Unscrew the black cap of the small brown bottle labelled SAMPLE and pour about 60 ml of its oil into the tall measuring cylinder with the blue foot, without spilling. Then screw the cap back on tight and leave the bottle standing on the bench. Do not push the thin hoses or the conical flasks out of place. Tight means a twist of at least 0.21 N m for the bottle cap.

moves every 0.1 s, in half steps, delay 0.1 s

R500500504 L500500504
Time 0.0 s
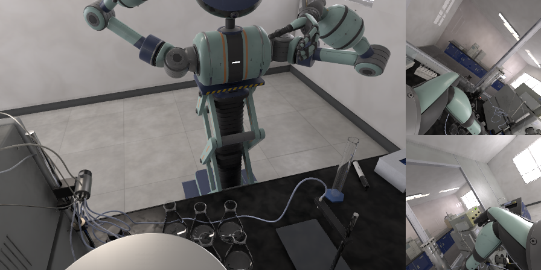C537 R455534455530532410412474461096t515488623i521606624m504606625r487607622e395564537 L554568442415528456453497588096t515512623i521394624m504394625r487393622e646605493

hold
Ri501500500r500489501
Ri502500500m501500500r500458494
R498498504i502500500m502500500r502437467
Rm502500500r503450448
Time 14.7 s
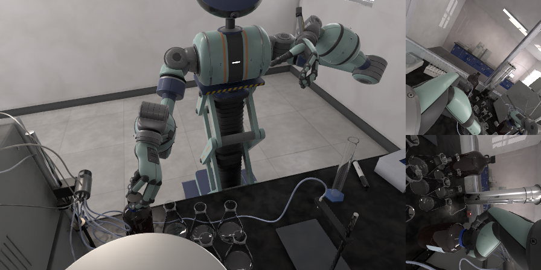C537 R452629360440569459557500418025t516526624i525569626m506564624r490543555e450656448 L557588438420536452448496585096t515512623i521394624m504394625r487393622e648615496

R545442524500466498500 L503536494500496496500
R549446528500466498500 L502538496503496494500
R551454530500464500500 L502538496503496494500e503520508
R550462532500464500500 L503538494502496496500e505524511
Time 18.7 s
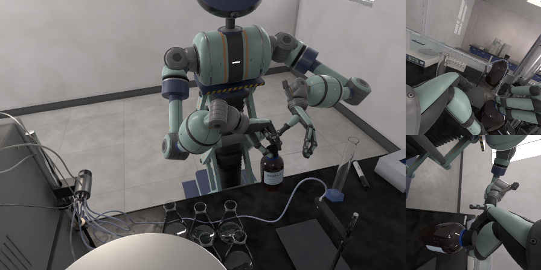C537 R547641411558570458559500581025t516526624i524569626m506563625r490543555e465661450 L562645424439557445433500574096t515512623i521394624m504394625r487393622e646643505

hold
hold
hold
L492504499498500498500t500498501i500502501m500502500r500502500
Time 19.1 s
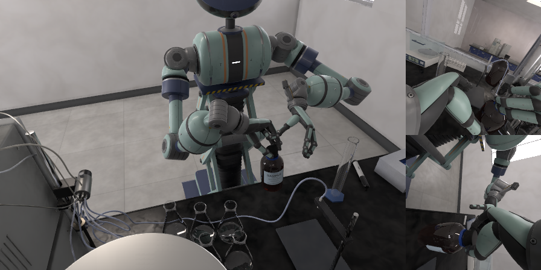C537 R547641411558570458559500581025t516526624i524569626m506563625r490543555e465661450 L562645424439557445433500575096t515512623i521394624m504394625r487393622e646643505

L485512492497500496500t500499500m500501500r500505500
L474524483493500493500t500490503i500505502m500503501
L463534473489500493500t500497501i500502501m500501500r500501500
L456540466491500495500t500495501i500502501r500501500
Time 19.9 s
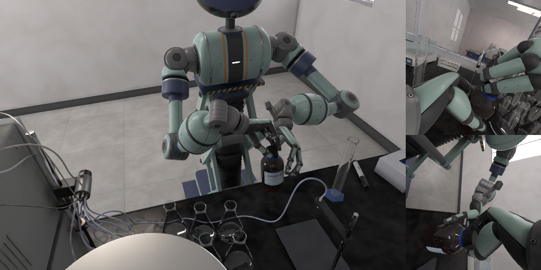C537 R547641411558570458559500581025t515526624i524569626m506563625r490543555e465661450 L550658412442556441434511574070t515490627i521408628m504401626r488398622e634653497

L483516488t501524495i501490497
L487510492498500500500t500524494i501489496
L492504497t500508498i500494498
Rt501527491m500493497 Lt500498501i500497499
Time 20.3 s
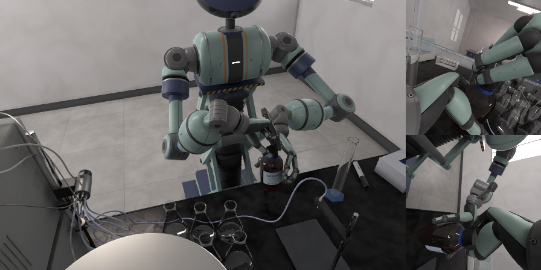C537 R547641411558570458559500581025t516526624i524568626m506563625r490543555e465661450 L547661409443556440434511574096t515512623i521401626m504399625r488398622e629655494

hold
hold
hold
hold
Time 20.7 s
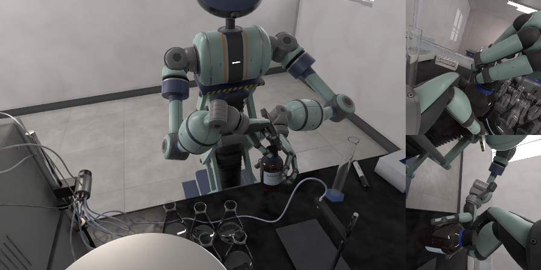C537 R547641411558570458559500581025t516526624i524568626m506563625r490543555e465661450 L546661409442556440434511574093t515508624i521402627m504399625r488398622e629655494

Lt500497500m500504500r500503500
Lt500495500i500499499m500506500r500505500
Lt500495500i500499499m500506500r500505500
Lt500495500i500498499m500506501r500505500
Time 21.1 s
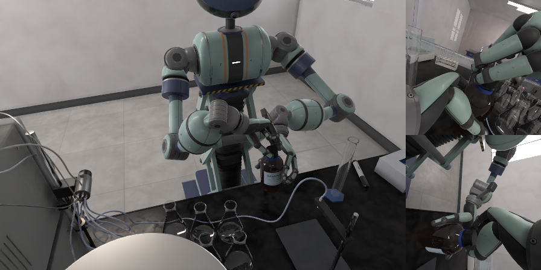C537 R547641411558570458559500581025t516526624i524568626m506563625r490543555e465661450 L547661409442556440434511574085t515504624i521404627m504403625r488402622e629655494

Lt500495500i500492498m500506501r500505500
Lt500495500m500505500r500505500
Lt500496500m500505500r500505500
Lt500496500m500505500r500505500
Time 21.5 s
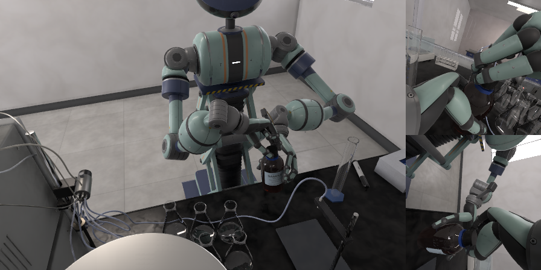C537 R547641411558570458559500581025t516526624i524568626m506563625r490543555e465661450 L547661409442556440434511574079t515498624i521398625m504410625r488408621e629655494

Lt500496500m500505500r500505500
Lt500501500m500505500r500505500
Lt500497500i500502500m500501499r500498500
Lt500480499i500511503m500505499
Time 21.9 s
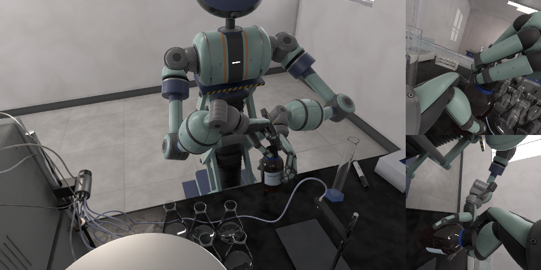C537 R547641411558570458559500581025t516526624i524568626m506563625r490543555e465661450 L547661409443556440434511574075t515497624i521397625m504415626r488414621e629655494

Lt502464495i500519503m500508498
Lt503460492i500519502m500513498
Li500514501m500516497
Lt503461490i500511500m500521496r500503500
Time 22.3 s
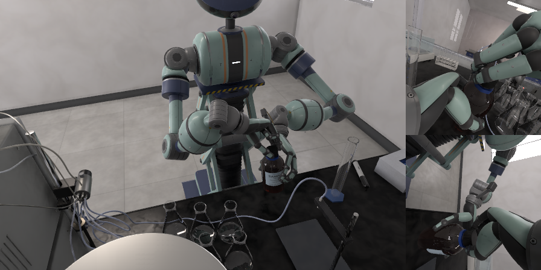C537 R547641411558570458559500581025t515526624i524568626m506563625r490543555e465661450 L546661409442556440434512574063t515490625i521411628m504413625r488410621e629655494

Lm500521497
L500498502t503461490r500503500
Lr500506500
Rt502516496i498490497m500495498
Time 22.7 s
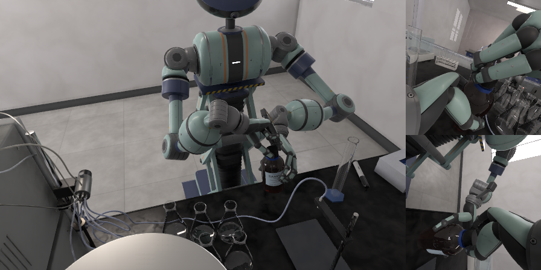C537 R547641411558570458559500581025t515526624i524568626m506563625r490543555e465661450 L546661409443556440434512574062t515489625i521412628m504413625r488411621e629655494

Rt500503500i500498500m500499500
R497492506t500499500i500501500m500501500
R497488506
R497488506501506504500t500500499i500501499m500501499
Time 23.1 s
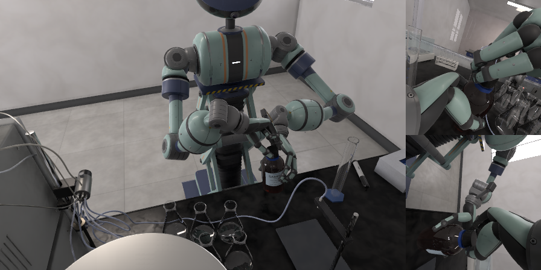C537 R547640411558570458559500581028t515524625i524569626m506565626r490543555e466661450 L546661409443556440434512574062t516490625i520413628m504413625r487412622e629655494

R499488506508518513500i500501500
R501486506516530520500t500497500i500504500m500503500e507468479
R503480508522546521500t501494500i500507500m500510500r500498504e497460473
R503478508524560517500t501491500i499508500m500512500r500499505e503464476
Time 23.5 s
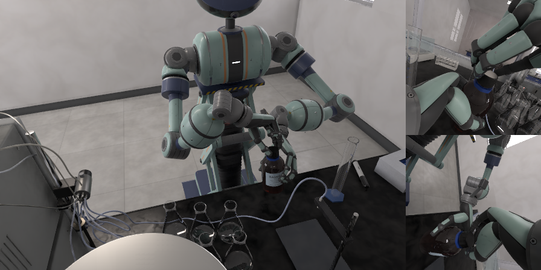C537 R546638412542579456572500569034t515521624i524573626m506568625r490543556e466657447 L547661409443556440434512574062t516490625i520412627m503413625r487412622e629655494

R503478508527568513500t500490500i499509500m500512500r500500507e520474484
R503476506529572508500t500494500m500508500r500499506e518470484 L500494504500498500500
R503476506532574502500i500503500m500504500r500499505e506466483 L499494506500494498500t501461491
R500480504535574496500r500499503 L499496506499492496500
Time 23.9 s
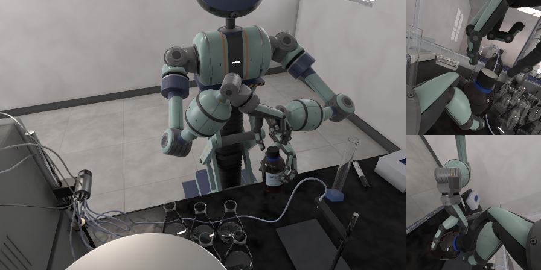C537 R546634412512591460597497523056t515512624i523582626m506582625r490541564e468650443 L547661409443556439433511573062t516489625i520412627m503413625r487412622e629655494

R498486502536572488500e505490495 L500496504499492496500
R498494502534572482500e496496498 L501496504499490496500
R496498500535572476500 L501496506499488496500
R494498501532570472500 L501496506499486496500
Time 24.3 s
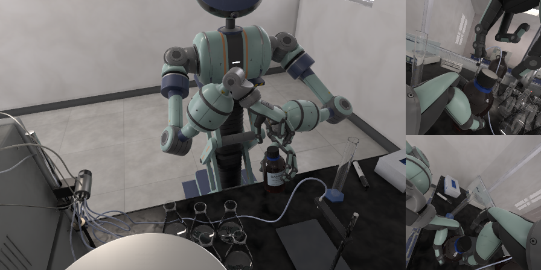C537 R545632413505598482593489466056t515511624i524583626m506582625r490540566e468647441 L547661409450557435428514568062t516490625i520412627m503413625r487412622e626657493

R496498503519572478500e496506503 L501494504499484496500t500461490r501505500
R498498504512574485500e489486493 L501496506499484494500
R495496505512574487500e486468484 L503496506499486494500
R497498506512574487500e483450476 L501496504499486494500
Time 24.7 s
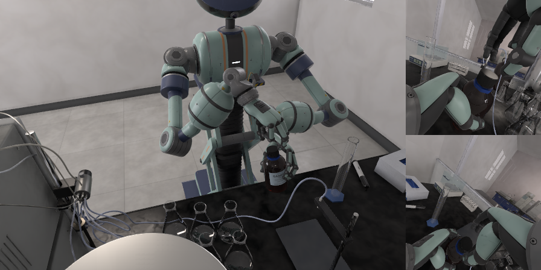C537 R545632413514599491558484420056t515511624i524583626m506582625r490540566e467648442 L548661409460558429421518559062t515490625i520412627m503413625r487412622e621658490

R498498504514574488500e487436472 L501496504499486494500
R496498503516572488500e499434476 L501496506499486496500
R498496502516570488500e501422476 L501494504499486496500
R500498504516568488500e491390475 L501496504499486494500
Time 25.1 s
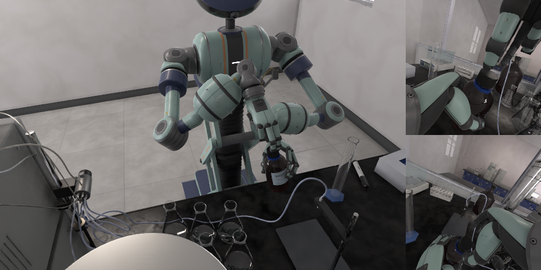C537 R544632413519598492512490401056t515511624i524583626m506582625r490540566e465635436 L549661409469558425416520551062t515490625i520412627m503413625r487412622e617660488

R498498504517570490500e494374479 L501496506499484494500
R494496501518572488500e505380491 L501494506499484496500e480496485
R496498501520572488500e516398500 L501496504499486494500
R498494502520572488500e524412505 L502490502497486494500
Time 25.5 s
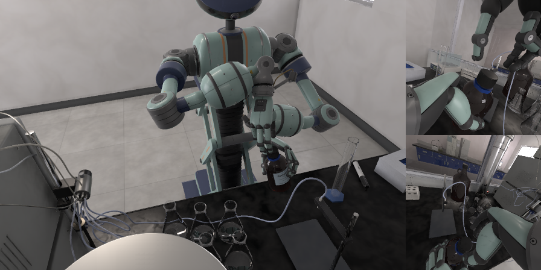C537 R544632413524597493453505412056t515511624i524583626m506582625r490540566e465610432 L550661409481558421411524539062t515490625i520412627m503413625r487412622e612661485

R498500504521572491500e529440508 L501500506499486494500
R498496502523572491500e535456508 L501494506499486496500
R498498502523572491500e535464508 L501492504499486496500
R498500504523570493500e533464510 L500494504500488496500
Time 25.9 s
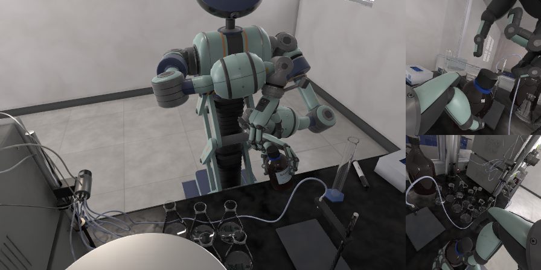C537 R544632412528596495415522452056t515511624i524583626m506582625r490540566e470593434 L551660409492558419409528529062t515490625i520412627m503413625r487412622e607660483

R498498504523566495500e531462512 L499496506500492496500
R497498506519556494500e527460513 L499496506498494498500
R499498506515542496500e524450519 L501496504498496498500
R499498506510530497500e531440526 L500498504500498498500
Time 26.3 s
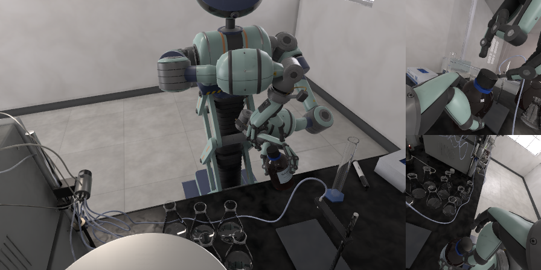C537 R543633412530595497405530500056t515511624i524583626m506582625r490540566e475582437 L552660409498557418408530523062t515490625i520412627m503413625r487412622e604660481

R500496504504516499500e526460519
R498496504
L500496504
hold
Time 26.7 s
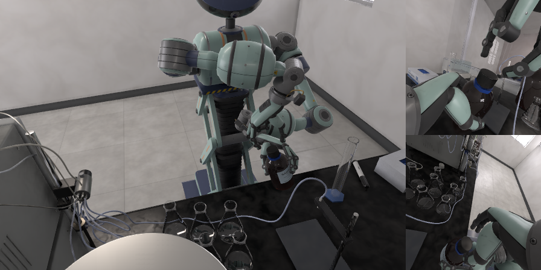C537 R543632412531595497405531510056t515511624i524583626m506582625r490540566e477572441 L552660410499558418408531523062t515490625i520412627m503413625r487412622e604660481

hold
hold
R499500506
R499500506
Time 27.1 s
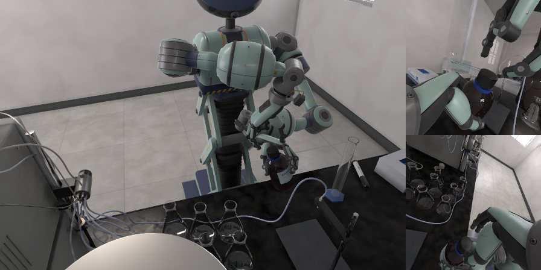C537 R543632412531595497405531510056t515511624i524583626m506582625r490540566e477572441 L552660409499558418408531523062t515490625i520412627m503413625r487412622e604660481

hold
hold
R500502504t500503500i500498500m500498500 Li500508500m502521497r500505500
R501508504500500498500t500501500i500500499m500499500e518506500
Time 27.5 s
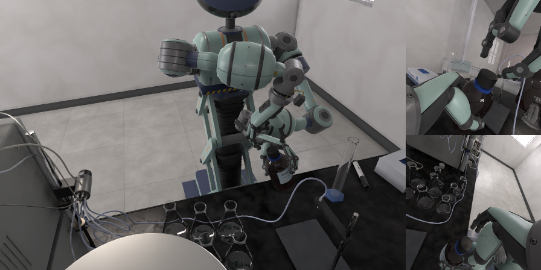C537 R543633412531595497405531510056t515511624i524583626m506582625r490540566e477572441 L552660409499558418408531523062t515490625i520412627m503413625r487412622e604660481

R501518504t500508500i500497500m500497500e520506500
R504522502502498496500t500501500i500499500m500499500e519518494
R506526503t500504500i500498500m500498500e519526490
R506526503t501512498i500493499m500493498r500500498
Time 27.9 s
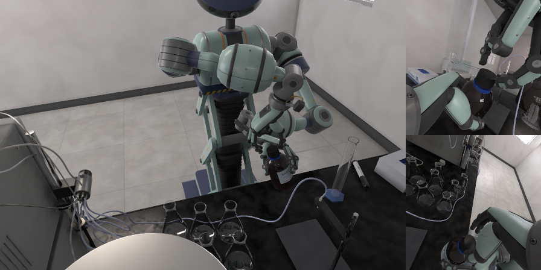C537 R545637412533595498406533510049t515516624i524580625m506580625r490540566e477571442 L552660409499558418408531523062t515489625i520413627m504413625r487412622e604660481

R505518505t500501500i500499500m500499500r500500501
R505510505t500496500i500500501r500500501
Rt499492501i500502500
Rt500496501
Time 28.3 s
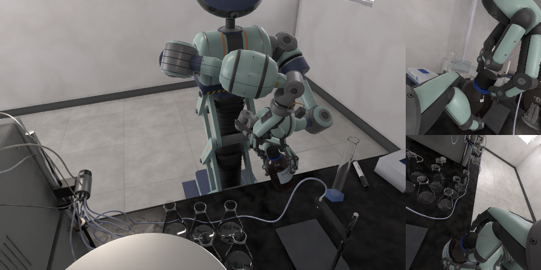C537 R546641412533595498406533510046t515517624i524578626m506578625r490540566e479574441 L552661409499558418408531523062t514489625i520413627m504413625r487412622e604660481

Rt500499500
hold
Rt500503500i500499500m500498500
Rt500505500i500495500m500495500
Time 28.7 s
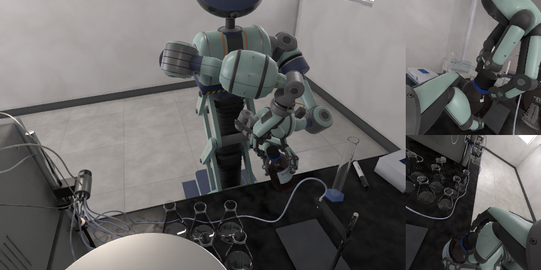C537 R546641412533594498406533510048t515515624i524578625m506578625r490540566e479574441 L552660409499558418408531523062t514489625i520413627m504413625r487412622e604660481

Lt503461490m500521497
Rt500504500i500496500m500495500
Rt500504500i500496500m500495500
Rt500504500i500496500m500495500
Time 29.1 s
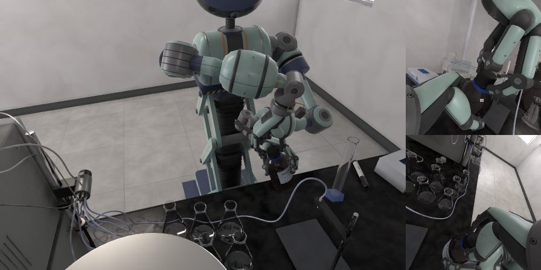C537 R546641412533594498406533510038t515520624i524573625m506573625r490540566e479574441 L552660409499558418408531523062t515489625i520412627m504413625r487412622e604660481

Rt500499500i500496500m500495500
Ri500496500m500495500
Ri500496500m500495500
Ri500496500m500501500
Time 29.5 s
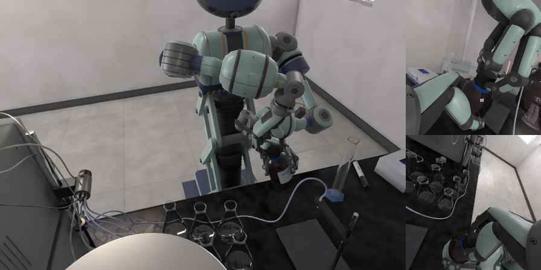C537 R546641412533595498406533510033t515520624i524568625m506567625r490540566e479574441 L552660409499558418408531523062t516489625i520412627m503412625r487412622e604660481

Ri500496501m500501500
Rt500502500i500501501m500499500
Rt501514498i499496499m500492498r500500498
Rt502522495i499492497m499489496r500500497
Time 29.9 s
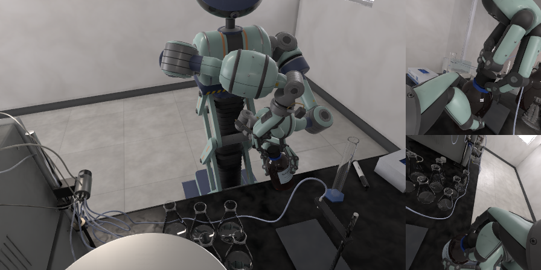C537 R546641412533595498406533510032t515520625i524566626m506567626r490540566e479574441 L552660409499558418408531523062t516489625i520412627m503412625r487412622e604660481

Rt501518496m499491497r500500497
Rt502520495i499491497m499490496r500500497 Lt500461490i501508501
Rt502523493i498489496m500488495r500500497
Rt503526492i498488496m500486494r500500497
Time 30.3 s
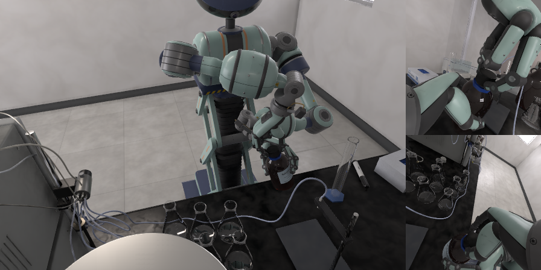C537 R546641412533594498406533510028t515522624i524565625m506566625r490541562e479574441 L552660409499558418408531523062t515489625i520412627m503412625r487412622e604660481

Rt503529490i498486495m500485493r500500497
Rt503532489i498484494m499483492r500501497 L500496504
R498498504496492500500r500501497 L500496504504508499500
R498498504494484499500i497485495m499483493 L501496504506520499500
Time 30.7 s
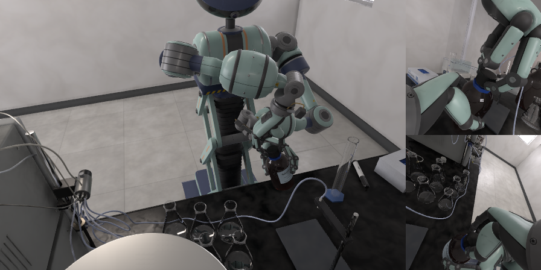C537 R546641412533594498406533509027t515523624i524565625m506565625r490541558e479574441 L552660410499558419408531523062t515489625i520412627m503412625r487412622e604660481

R498496504492476501500m500484493r500501498 L501494504508528499500
R500496504490472501500 L501494504512534499500
R500496504490470501500t496532488i498484494m500487494r500501499 L500494504512536499500e558482517
R498498502488470501500 L500494504512536501500
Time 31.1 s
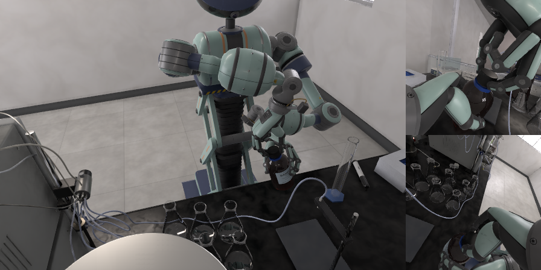C537 R546641412533594499406533490026t525523624i523566625m506562624r490542556e477572441 L552661410482564426415529545062t517489625i520411627m503413625r487412622e612658484

R498498502488470501500t488531489i499483494m500489495 L500494504512538499500
R498498502490470501500t486531489 L500494504510538499500e556472519
R500496504490472499500 L500494504510532501500
R500498504492478499500 L501494504508526501500
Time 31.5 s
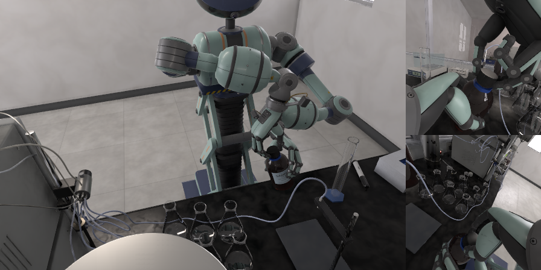C537 R546641412533595499411530467027t515523624i524565625m506565625r490543556e475571442 L552661410465570438430524567062t515489625i520412628m503413625r487412622e624654488

Rt500530490i497485495m500483493 L500494504504516500500
R497498506498496500500 L500494502
Rt504531490
hold
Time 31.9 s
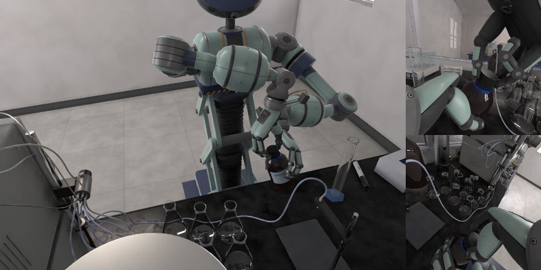C537 R546641412533595498414529459027t511523624i524564625m507566625r490543556e473570442 L551661411459572444437522574062t514490624i521412628m504413626r487412622e628651490

R500498504500498500500t505529491i498487496m499485494
R500498504494486499500t504525493i498489497m499487495e504504499
R500498504488468501500t504522494i498491497m499489496
R500496504482448500500t503520495i498492497
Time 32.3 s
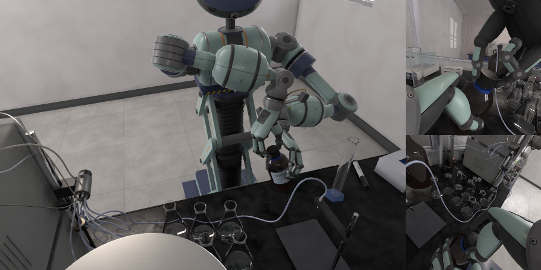C537 R546641411533594498417528451028t513523624i525565625m507566625r490543556e473569442 L552661410459572444437522574062t514489624i521412628m503413626r487412622e628651490

R500496504478432501500t502518495m499490496
R500498504472420501500t501517496i498492498m499490497e454506496
R500498504470412500500t500516496m499491497
R501496506470410500500m500492497e434518496
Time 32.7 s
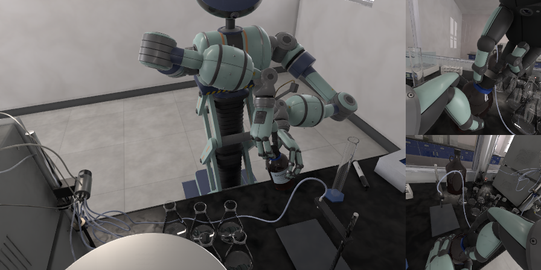C537 R546641411533595498456513411028t515522624i524565625m506565625r490543556e464568443 L552661410459572444436522574062t514489624i520412628m503413626r487412622e628651490

R501498506470410500500t500515497i499493498
R499498506468408500500e426534497
R499498506470408500500
R499498506470408500500m500493498e441532503
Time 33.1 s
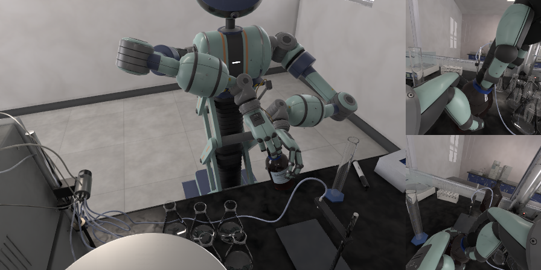C537 R546641412532595498525489404028t515522624i524565625m506565625r490543556e447571444 L551661410459572444437522574062t514490624i520412628m503413626r487412622e628651490

R499500506472412501500
R499498506478434499500 Lt503461490i499507500
R499498506486454498500t500514497e505484505
R499502508490464501500
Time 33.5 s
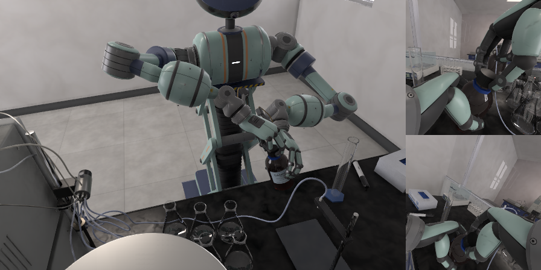C537 R546640412532595498572474436028t515522624i524566625m507566625r490543556e436574446 L551661410459572444437522574062t514490624i520412627m503413626r487412622e628651490

R501506512490466501500
R503506510492466499500
R500498502490472499500e592416523
R496494498490480499500e561460510 Lt505460491
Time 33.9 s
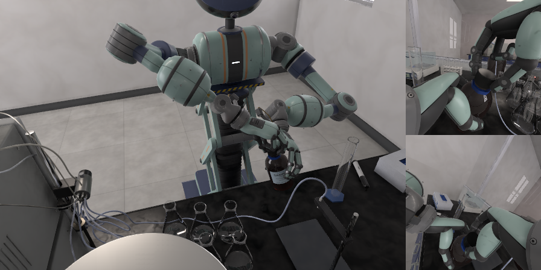C537 R547640413533594499587469460028t515522624i524566625m507566625r490543556e442563450 L551661410459572444437522574062t514490624i520413627m503413626r487412622e628651490

R497500506494480501500e545488497
R495502505494478501500
R498500504492478501500e530506488
R500498504492480501500
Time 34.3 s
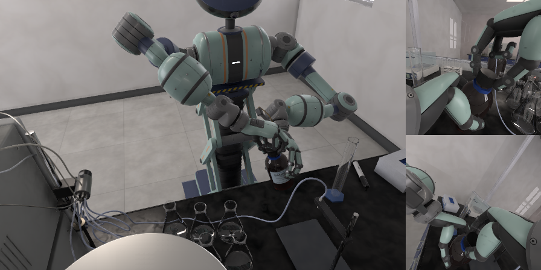C537 R546640413533594498592467478028t515523624i524566625m507566625r490543556e447557452 L551661410459572444437522574062t514490625i520413627m503413626r487412622e628651490

R500498504494480501500e524514483
R500498504494478501500
R498500504490470499500
R499498506480444500500e524540467
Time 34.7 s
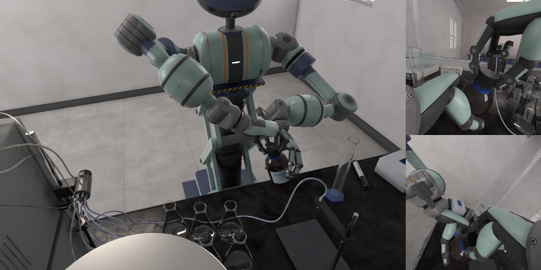C537 R546640413533595498594467496028t515523624i524566625m507566625r490543556e449558451 L551660411459572444437522574062t514490625i520413627m503413626r487412622e628651490

R499498506472418501500e524568451
R498500504469410502500e525586445
R496500503469410502500e535592446
R494500503469408502500t502513497
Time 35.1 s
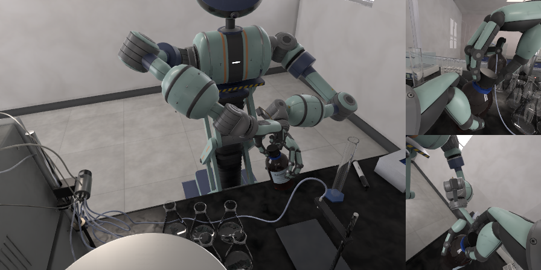C537 R546640413533594498578474557028t514523624i524566625m507566626r490543556e450568444 L551661410459572444437522574062t515490625i520413627m503413626r487412622e628651490

R493500505468408502500
R497500508468408502500
R497500508469408502500
R495500505469408502500e588536489
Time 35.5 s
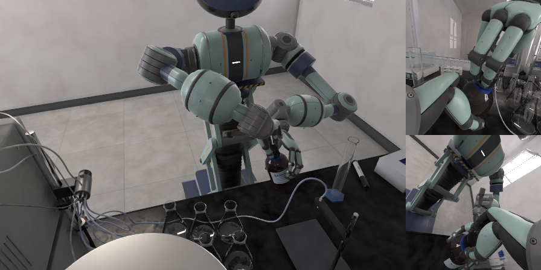C537 R546641413533594497521495598029t515522624i524565625m507566625r490543556e463576439 L551661410459572444437522574062t515490625i520413627m503413626r487412622e628651490

R494500503469410502500
R496500503469410502500
R498498504468410502500
R498498504468410502500
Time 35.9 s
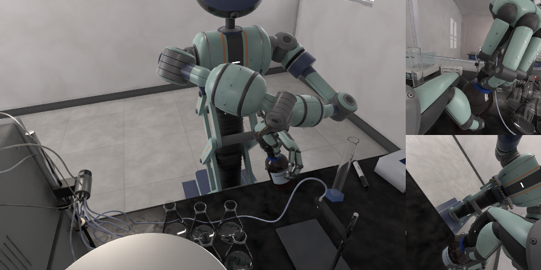C537 R545641412533594499453518586029t515522624i524565625m507565625r490543556e476577439 L551661410460572444437522574062t515490625i520412627m503413626r487412622e628651490

R498498504468412502500
R498498504469418502500
R498498502476430501500e519488510
R500498502482446502500
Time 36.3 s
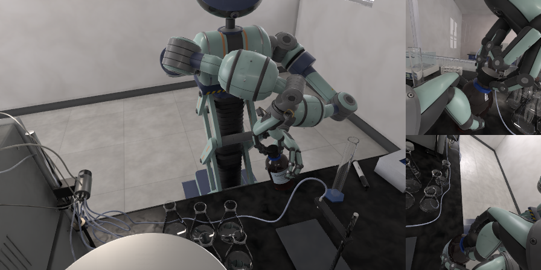C537 R545640412533594498411532534029t516521624i524565625m507565625r490543556e481572442 L551661410459572444437522574062t515489625i520412627m503413626r487412622e628651490

R500496504486464500500
R498494504492482499500t500515497
R496492503
hold
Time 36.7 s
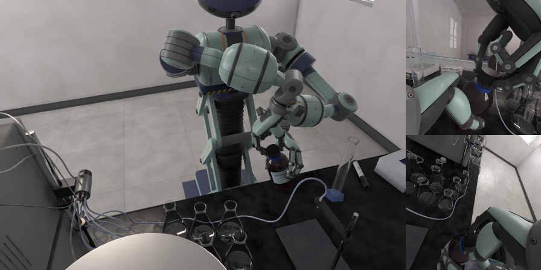C537 R545640412533594498406533510029t516521624i524565625m507565625r490543556e480568444 L551660410459572444437522574062t516489625i520412627m503413626r487412622e628651490

Lt501461490m502521497
hold
hold
R496492503
